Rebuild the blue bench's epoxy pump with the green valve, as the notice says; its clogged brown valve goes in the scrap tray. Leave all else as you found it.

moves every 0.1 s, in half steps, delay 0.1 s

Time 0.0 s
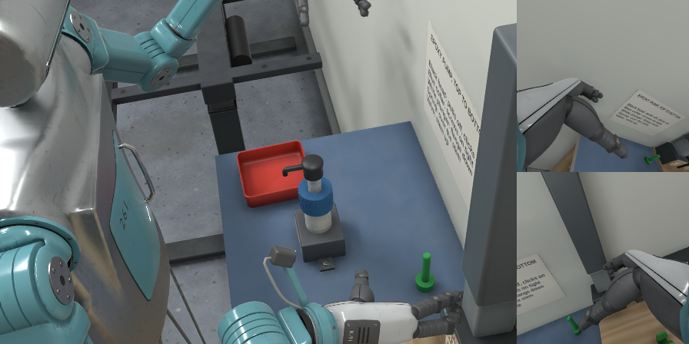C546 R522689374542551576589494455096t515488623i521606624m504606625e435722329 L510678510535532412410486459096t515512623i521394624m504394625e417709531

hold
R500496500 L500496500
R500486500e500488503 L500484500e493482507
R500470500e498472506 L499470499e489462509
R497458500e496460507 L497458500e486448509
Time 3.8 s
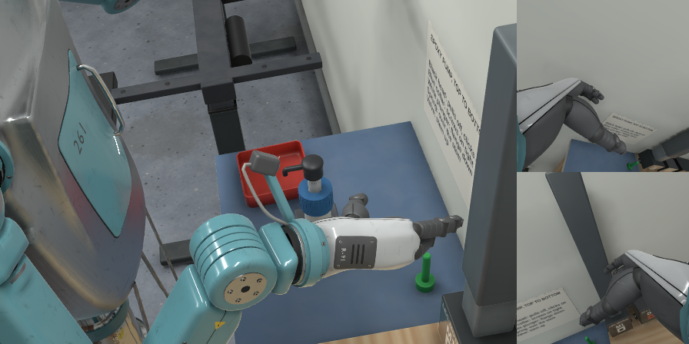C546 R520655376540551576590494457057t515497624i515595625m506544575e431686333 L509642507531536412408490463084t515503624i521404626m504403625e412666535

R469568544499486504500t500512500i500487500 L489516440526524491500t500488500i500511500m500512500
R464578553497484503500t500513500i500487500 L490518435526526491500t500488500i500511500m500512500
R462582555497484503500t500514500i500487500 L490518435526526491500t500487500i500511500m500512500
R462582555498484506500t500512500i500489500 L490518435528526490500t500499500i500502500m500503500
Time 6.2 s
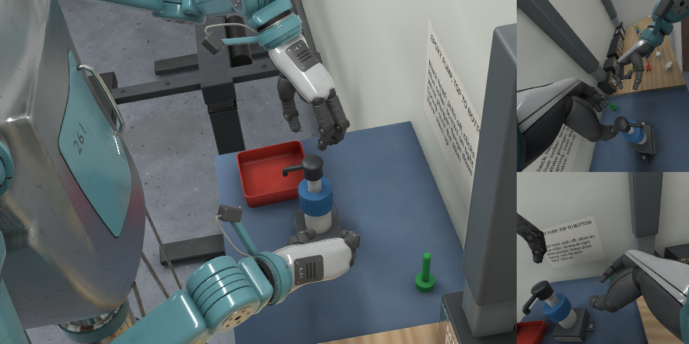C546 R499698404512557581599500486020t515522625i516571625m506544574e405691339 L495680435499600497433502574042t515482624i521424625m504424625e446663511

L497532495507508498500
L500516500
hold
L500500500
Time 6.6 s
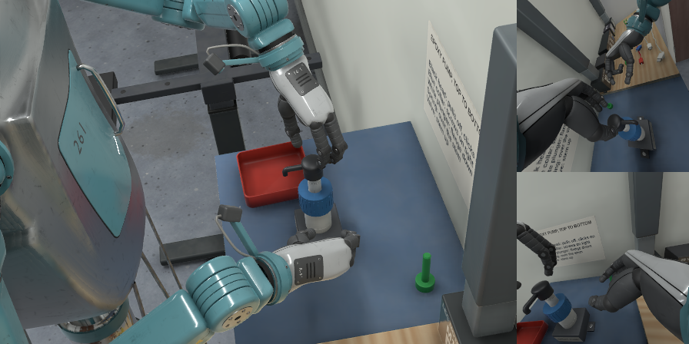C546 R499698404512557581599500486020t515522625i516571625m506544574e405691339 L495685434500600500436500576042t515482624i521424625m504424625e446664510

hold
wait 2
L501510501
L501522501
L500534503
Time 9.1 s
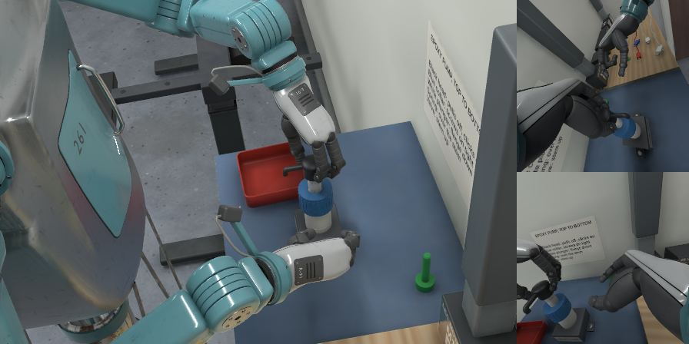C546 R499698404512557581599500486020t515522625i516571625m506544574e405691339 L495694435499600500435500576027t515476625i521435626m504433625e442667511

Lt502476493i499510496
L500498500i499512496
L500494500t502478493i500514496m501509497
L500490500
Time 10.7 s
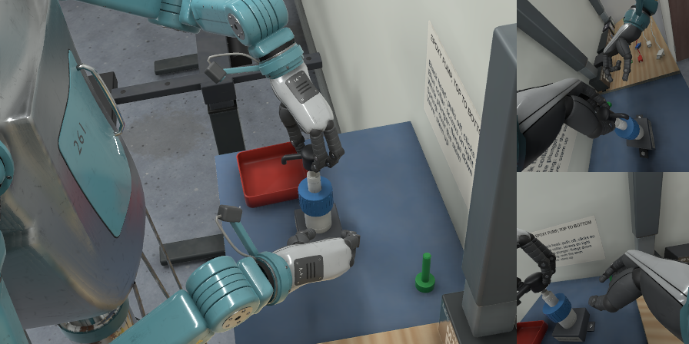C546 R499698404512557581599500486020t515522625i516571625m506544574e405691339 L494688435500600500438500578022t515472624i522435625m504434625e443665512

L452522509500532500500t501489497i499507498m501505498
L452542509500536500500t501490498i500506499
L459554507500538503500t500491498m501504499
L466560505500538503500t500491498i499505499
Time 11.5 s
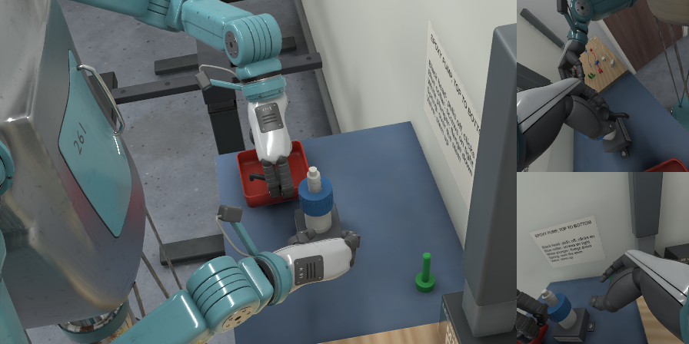C546 R499698404512557581599500486020t515522625i516571625m506544574e405691339 L479706437500600500483500599024t515473624i521434625m504434625e435669518

L483568501500538500500t501493499
L486568501500538500500
L489568501500538500500
L493568502500538500500t500491498
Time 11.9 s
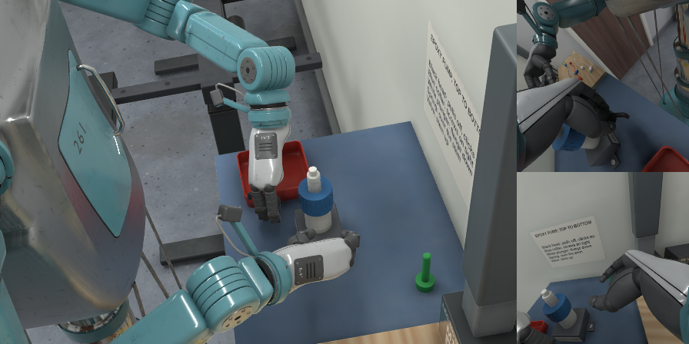C546 R499698404512557581599500486020t515522625i516571625m506544574e405691339 L476721438500600500510500599024t516473625i521434625m504434626e435671514

L496564502500536500500t500490497i500505498
L497554500499526499500t500489497i500506498m501504498
L499542501499516499500
L499528501t500490498
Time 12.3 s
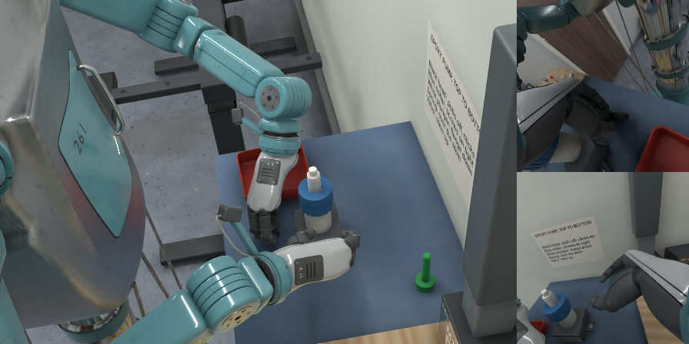C546 R499698404512557581599500486020t515522625i516571625m506544574e405691339 L475733438500600499532501595023t516473624i521434625m504434625e436673509

L500516500
L501508499
hold
hold
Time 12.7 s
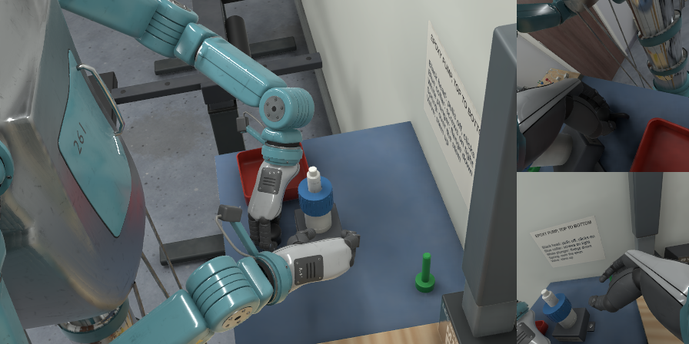C546 R499698404512557581599500486020t515522625i516571625m506544574e405691339 L475736438500600499533501594023t516473624i522434625m504434625e436674508

hold
L499500501t500495499i499503499m500502499
L499498501t501500500i500501500m500501500
L500498500t500501500i500499500m500499500
Lt500501500i500498500m500498500
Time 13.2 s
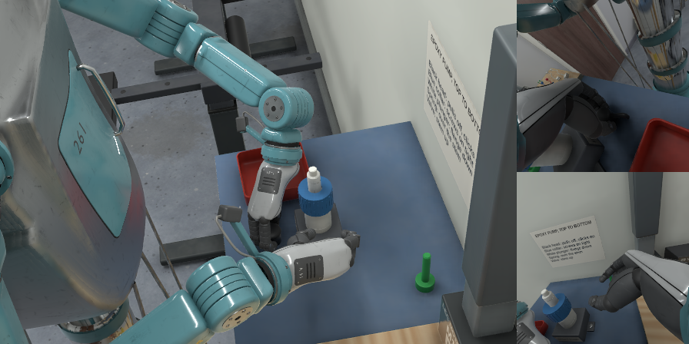C546 R499698404512557581599500486020t515522625i516571625m506544574e405691339 L475736438500600499533501594026t516475625i522434625m504434625e436674508

Lt500502500i500497500m500497500
Lt500503500i500497500m500497500
Lt500505500i500495500m500495500
Lt499504500
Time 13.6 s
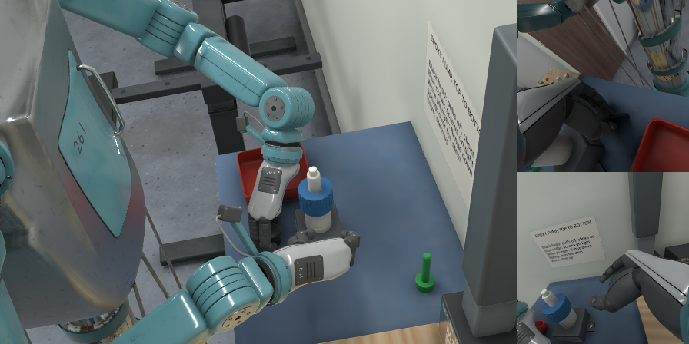C546 R499698404512557581599500486020t515522625i516571625m506544574e405691339 L475736438500600499533501594033t516477625i522430625m504429625e436674508

hold
hold
L500490500t500505500i500494500m500494500
L500476500t500511500i500489500m500489500
L501454501500510500500t500513500i500487500m500487500
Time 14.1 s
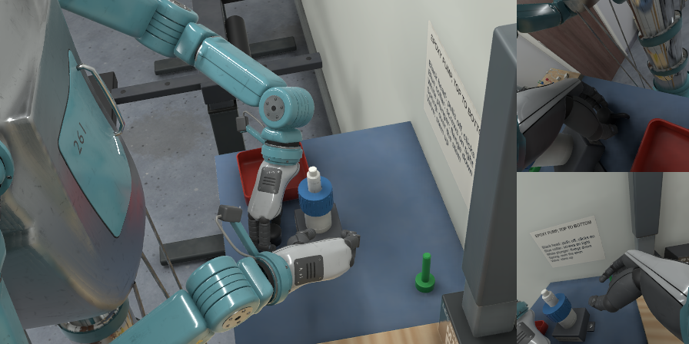C546 R499698404512557581599500486020t515522625i516571625m506544574e405691339 L475734438500600499533501594043t515482625i522424625m504424625e436673509

L504430501500524500500t500510500
L511416499500534500500
L517414496501538501500
L524414494501540501500
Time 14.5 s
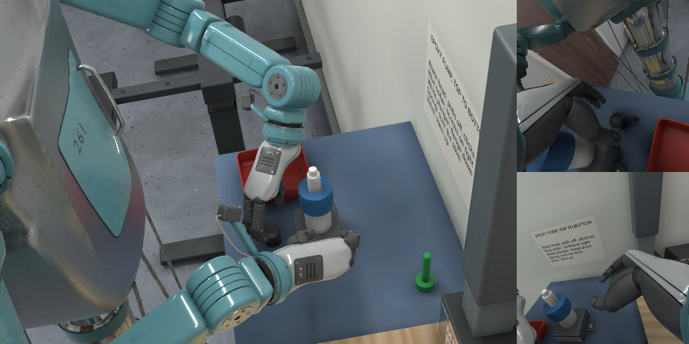C546 R499698404512557581599500486020t515522625i516571625m506544574e405691339 L476720438500600499549501587065t515493625i522413625m504413625e444667508

L531416495500540500500
L538420496500538500500
L545426494500538500500
L550438491501536501500e555436447
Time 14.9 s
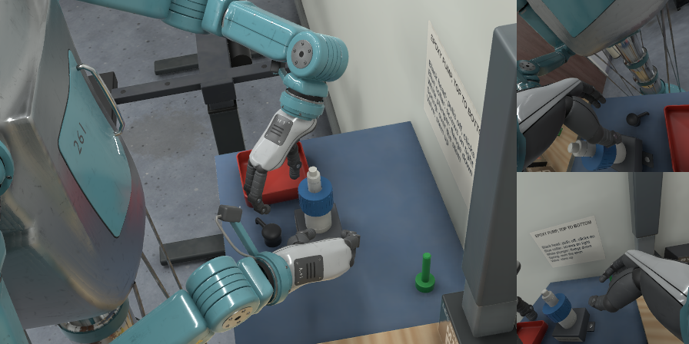C546 R499698404512557581599500486020t515522625i516571625m506544574e405691339 L483703437500600499572500570066t515494625i522413625m504413625e455657500

L556456491501532501500e552430442
L552490493501528499500
L538524493501526499500
L518550497501520499500
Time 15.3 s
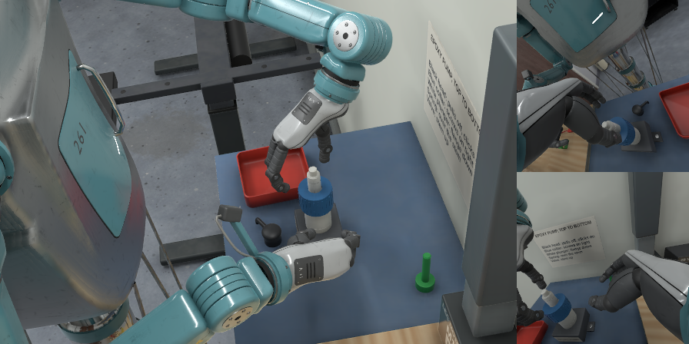C546 R499698404512557581599500486020t515522625i516571625m506544574e405691339 L493697436500600500586500552066t515494625i522413625m504413625e463647487

L508562499500512500500
L501554501
L500534500
L500516500
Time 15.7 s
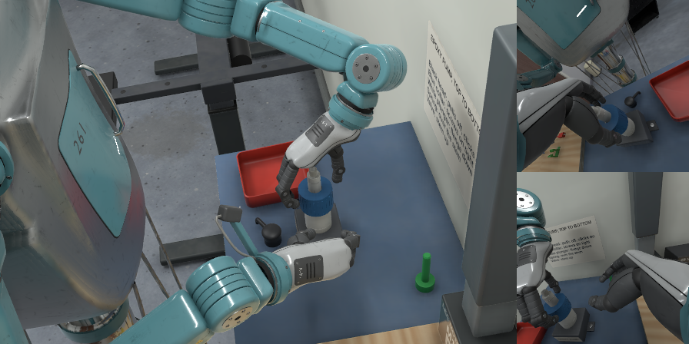C546 R499698404512557581599500486020t515522625i516571625m506544574e405691339 L495708435499600500589501545066t515494625i522413625m504413625e462650482

hold
L500502500
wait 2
Lt500496500i499505500m500504500
Lt500495500i499506500m500505500
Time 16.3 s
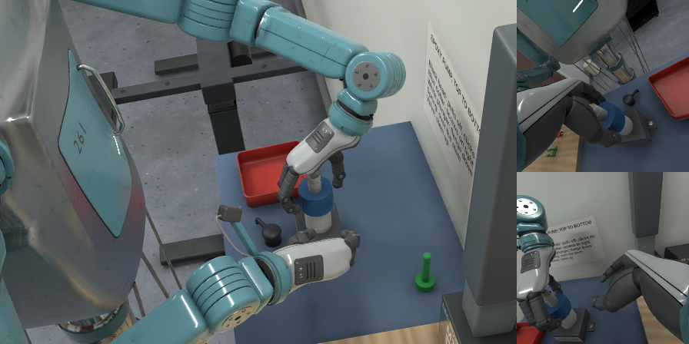C546 R499698404512557581599500486020t515522625i516571625m506544574e405691339 L495709435500600500589500545064t515493625i521414625m504414625e462650481

Li500506500m500505500
Lt500496500i500505500m500505500
Lt500497500i500505500m500505500
Lt500496500i500505500m500505500
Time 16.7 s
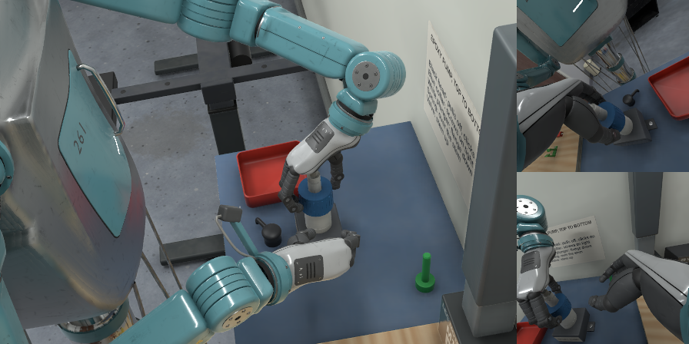C546 R499698404512557581599500486020t515522625i516571625m506544574e405691339 L495709435500600500589500545052t515488625i521421625m504420625e462650481

Lt500496500i500505500m500505500
Lt500496500i500499500m500505500
Lt500501500m500505500
Lt500492499i500505499m500502499
Lt501478496i500514498m500506498
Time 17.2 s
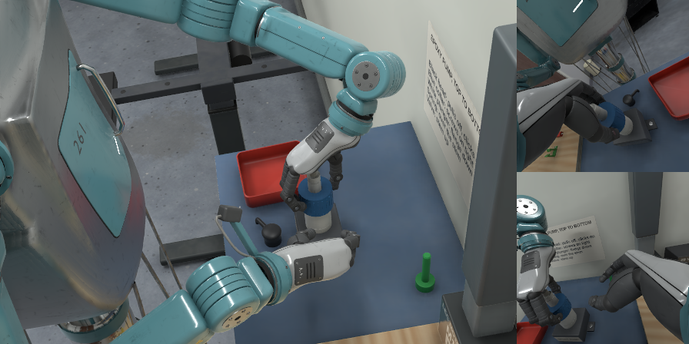C546 R499698404512557581599500486020t515522625i516571625m506544574e405691339 L495709435500600500589500545048t515487625i521423625m504425626e462650481

Lt502466492i499521496m500510497
Lt503466491i499521495m500511497
Lt503465490i499523494m501513496e504490504
hold
L500500500500498500500e506484508
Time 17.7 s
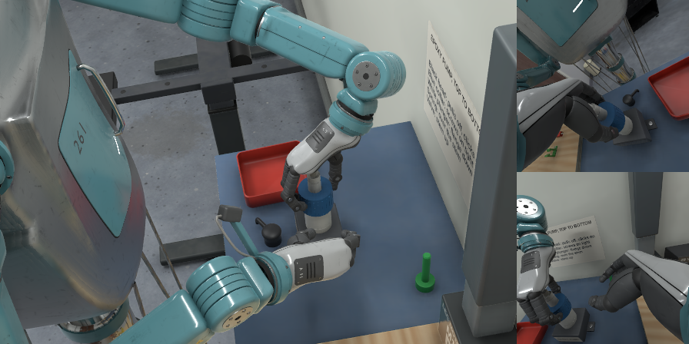C546 R499698404512557581599500486020t515522625i516571625m506544574e405691339 L495709435500600500589500545044t515484624i521425625m504425625e463649482

L500498500500486500500e500492521
L500500500500466500500
L499500499499434499500
L500500497499404499500e467528604
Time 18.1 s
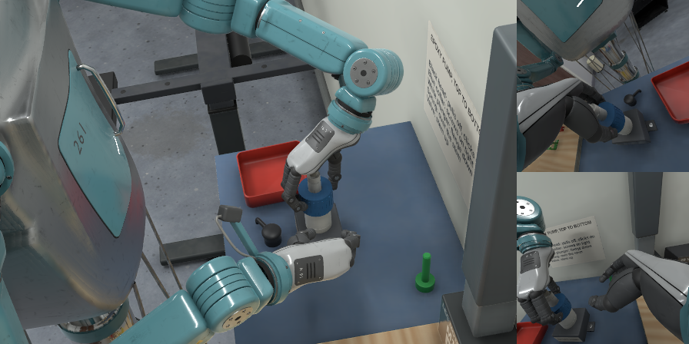C546 R499698404512557581599500486020t515522625i516571625m506544574e405691339 L495709436500600500581500559044t511484624i522425625m505425625e461650490

L500500497500388500500t509465490
L500500497500386500500
L499500499500394500500
L499500499500402500500e463504569
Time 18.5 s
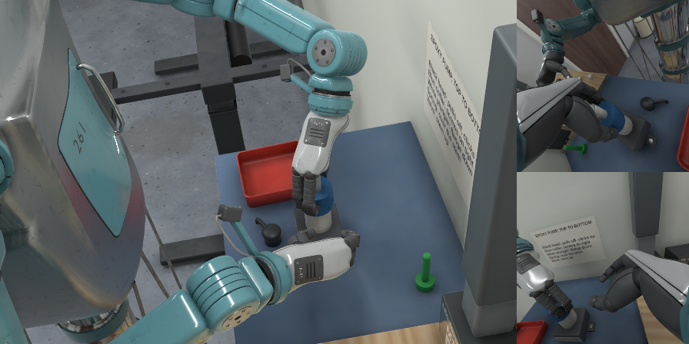C546 R499698404512557581599500486020t515522625i516571625m506544574e405691339 L495709435500600501517499599044t514484624i521425625m505426625e452654510

L499500499500404500500
L499500499500406500500
L497500497500404500500
L497500497500400500500
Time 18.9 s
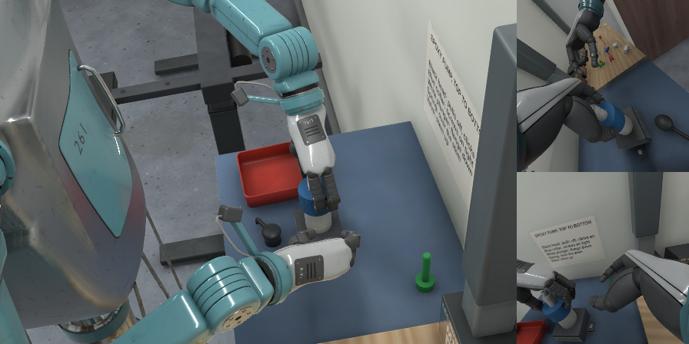C546 R499698404512557581599500486020t515522625i516571625m506544574e405692339 L495709435500600501452499588044t514484624i521425625m504425625e446657517

L497500497500394500500
L498500496500390500500t508465490
L498500496501386499500
R499500499 L498500496501386499500e501548405
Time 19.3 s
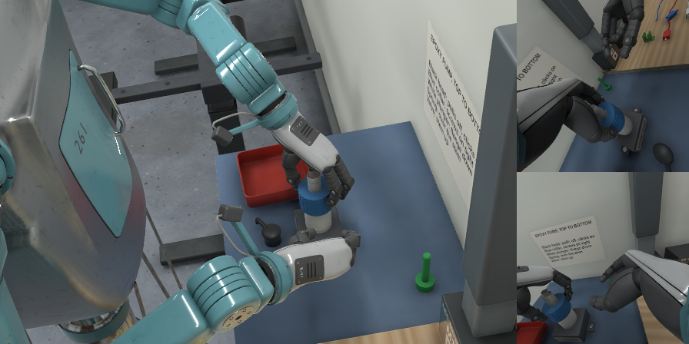C546 R499698404512557581599500486020t515522625i516571625m506544574e405692339 L496709435500600500405500531044t514484624i521425625m504425625e443668508

L500500494500386500500
L500500494501386501500
L498500493501392501500e517506393
L499500489501416501500e566440441
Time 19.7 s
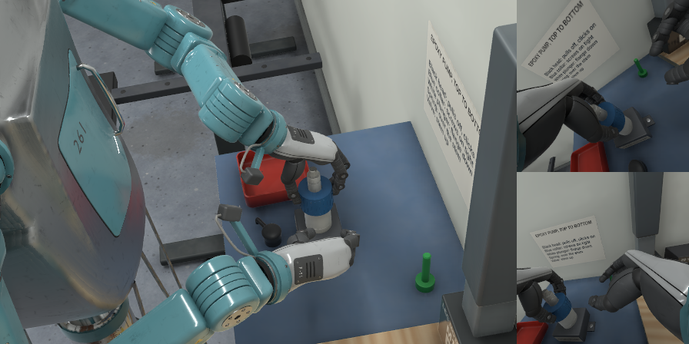C546 R499698404512557581599500486020t515522625i516571625m506544574e405691339 L496709435500600499412499453044t515484624i521425625m504425625e444674487

L499500492501440501500e591398476
L500500494501450501500e577400480
L501498496501460501500e547434474
L501498496501478501500
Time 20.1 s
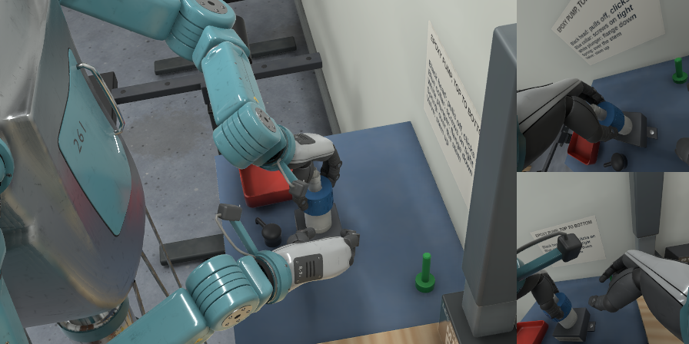C546 R499698404512557581599500486020t515522625i516571625m506544574e405691339 L496709435501600499440500420044t515483624i521424625m504425625e459657483

hold
hold
hold
Lt505472493i499519496m500510498e504490496
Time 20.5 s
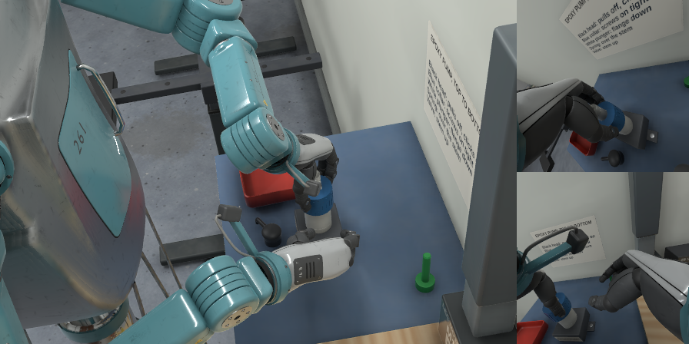C546 R499698404512557581599500486020t515522625i516571625m506544574e405692339 L496709435500600500445500416044t516484624i521424625m504425625e459656483

L501498496t502489498i500508499m500504499
Lt500501500i500499500m500499500
L503498497500502500500t500501500
L501498496501514501500t500502500i500499500m501499500e510482509
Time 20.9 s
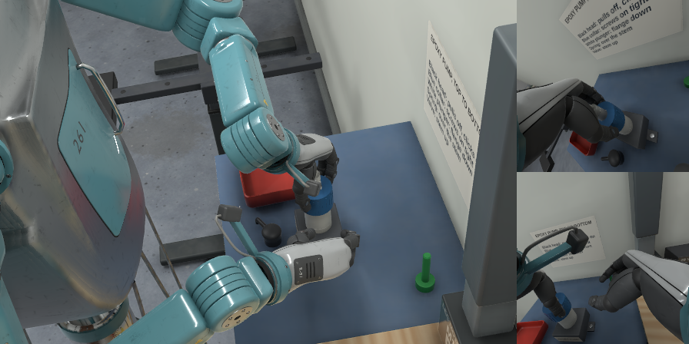C546 R499698404512557581599500486020t515522625i516571625m506544574e405691339 L496708435500600499445500416047t515485624i521422625m504423625e460655483

L500498497501534501500t500502500i500499500m501498500
L501498499500566500500t500505500i500496500m500496500
L500498500500594500500t500506500i500493500m500493500e505462576
L499500501501608499500t500503500m500493500
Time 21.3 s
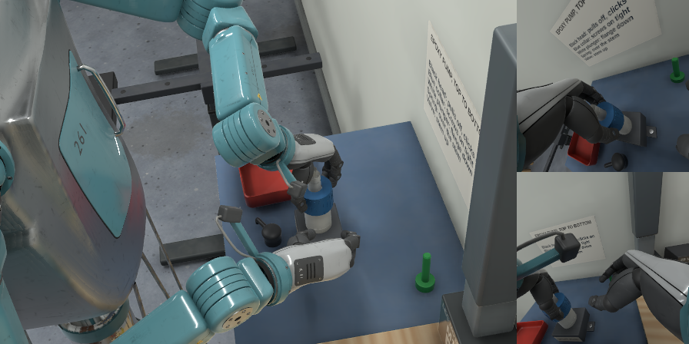C546 R499698404512557581599500486020t515522625i516571625m506544574e405691339 L496708435500600499421500439054t515488624i521419625m504419625e461649493

L499500501500610500500i500498500m500498500
L499500501500610500500t500499500i500502500m500501500
L499498501500610500500
L499500501500612500500e486446565
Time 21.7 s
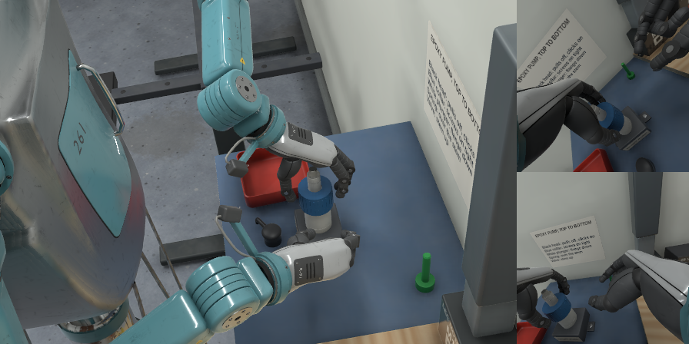C546 R499698404512557581599500486020t515522625i516571625m506544574e405691339 L495708435500600500401500513059t515490624i521416625m504416625e459641511

L499500501500608500500m500501500
L503500503500590500500
L504500501499570501500
L503500500499560501500e524424473
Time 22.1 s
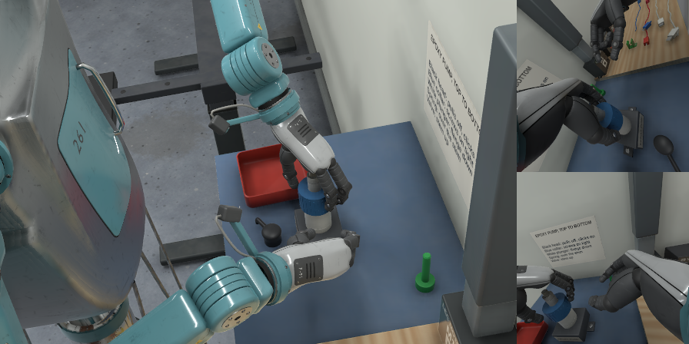C546 R499698404512557581599500486020t515522625i516571625m506544574e405691339 L494708435500600500433500574058t515490624i521417625m504417625e459628516

L500500500499556501500e527416457
L504498504501546499500e519442463
L507496501500538497500
L501500499500536500500
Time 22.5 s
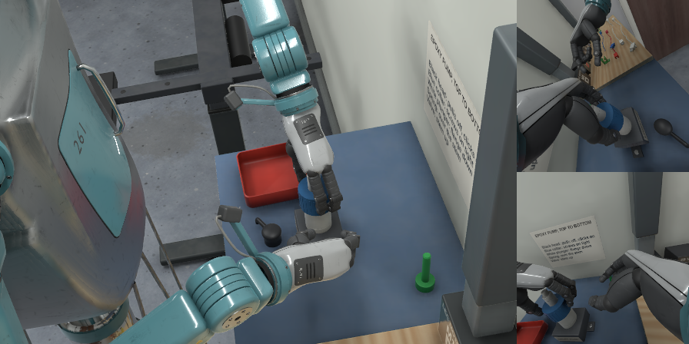C546 R499698404512557581599500486020t515522625i516571625m506544574e405691339 L495708435500600501463499593058t515490624i521417625m504417625e462617510

L497500500499536501500e486566525
L497500500499538501500
L499500501500544500500e488564508
L501500501501566499500
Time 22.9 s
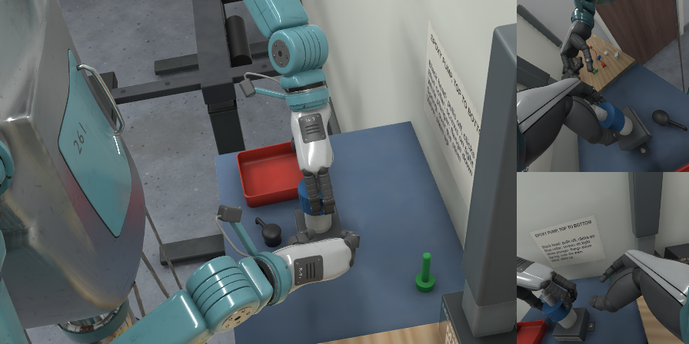C546 R499698404512557581599500486020t515522625i516571625m506544574e405691339 L495708435500600500489500599058t515490624i521417625m504417625e460630513

L500502503500590500500
L501500501500606500500
L500500500500612500500
L500500500500610500500e527502385
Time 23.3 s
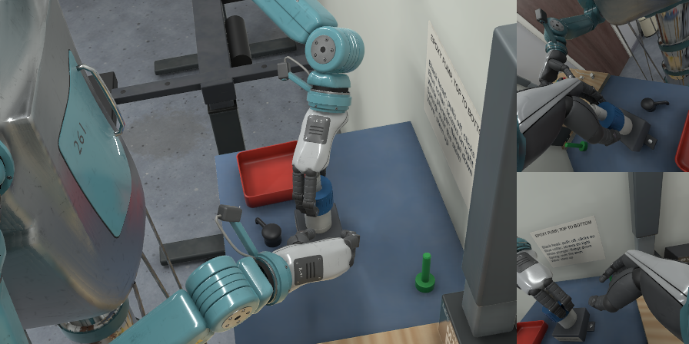C546 R499698404512557581599500486020t515522625i516571625m506544574e405692339 L495708436500600500551500586058t515490624i521417625m504417625e464639499

L500500500500598500500
L501498501501562499500
L501500501501526499500
hold
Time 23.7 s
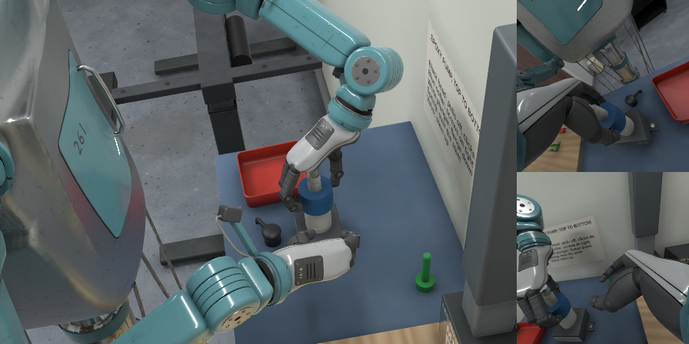C546 R499698404512557581599500486020t515522625i516571625m506544574e405692339 L495708435499600499589501546058t515490624i521417625m504417625e466639484

hold
hold
Lt500495500i500505500m500505500
L500502500
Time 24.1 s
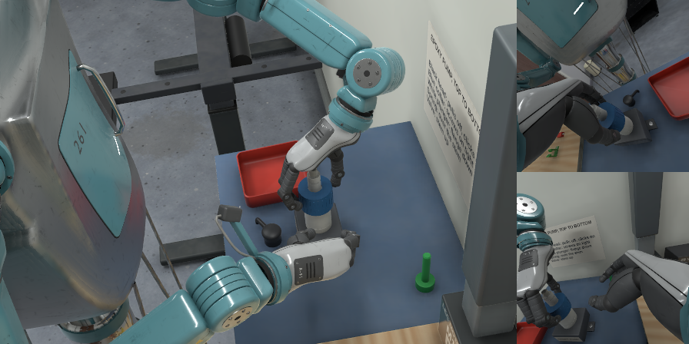C546 R499698404512557581599500486020t515522625i516571625m506544574e405692339 L495708436500600499589501545058t515490624i521417625m504417625e466639484

Lt500495500i500505500m500505500
L500502500501496499500t500496500i500505500m500505500
L499502499501478501500t500501500i500505500m500505500
L500500500500454500500t500501500i501500500m500501500
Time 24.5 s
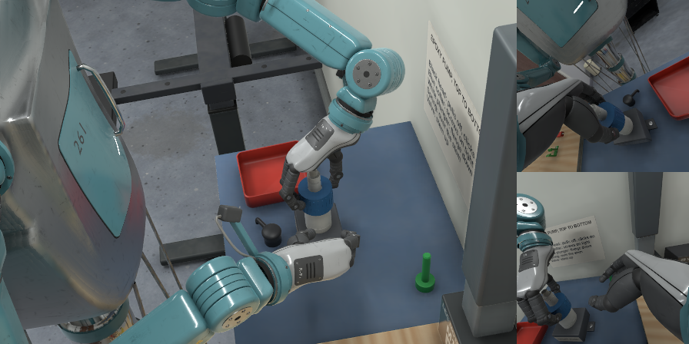C546 R499698404512557581599500486020t515522625i516571625m506544574e405692339 L495708436500600500588500547048t515486624i521423625m504423626e466639485

L500500500500424500500t501491499i500504499m500502499e487498587
L501502501500402500500t501482498i500508499m500503499
L500500500500392500500t501478496i499513498m500507498e471486608
L500500500499392499500i499513498m500508498
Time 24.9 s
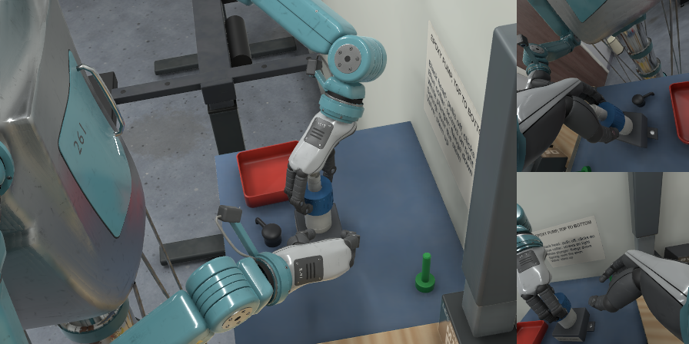C546 R499698404512557581599500486020t515522625i516571625m506544574e405692339 L495708436500600501549499587046t515484624i522423625m504423625e462638504

L499500499497408500500t502479496i499515497m500510498e483464562
L500500500497426500500
L501500499500436500500e504440514
L501500499500442500500
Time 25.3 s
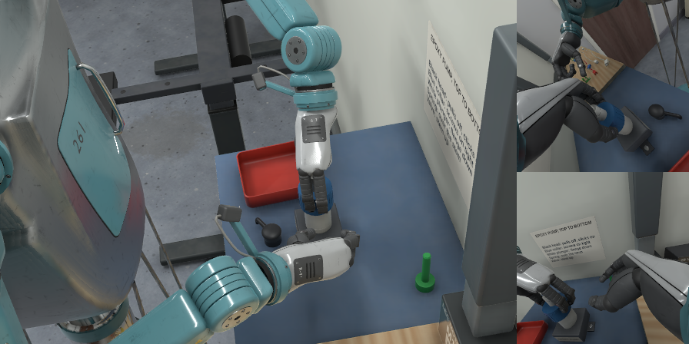C546 R499698404512557581599500486020t515522625i516571625m506544574e405691339 L495708435500600500490500599045t515484624i521424625m504424625e460628514

L500500500499450501500e516424479
L500500500499458501500
L499500499500462503500
L499500499499462501500
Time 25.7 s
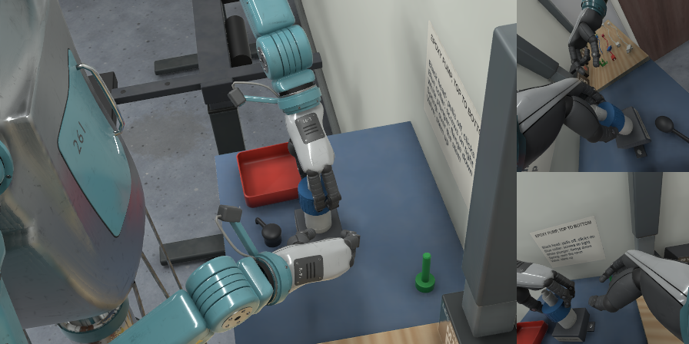C546 R499698404512557581599500486020t515522625i516571625m506544574e405691339 L495708435500600500458500591045t515484624i521424625m504424625e462619511

L499500499500460500500
L499502499500442500500
L499502499500414500500e483578507
L500500500500394500500
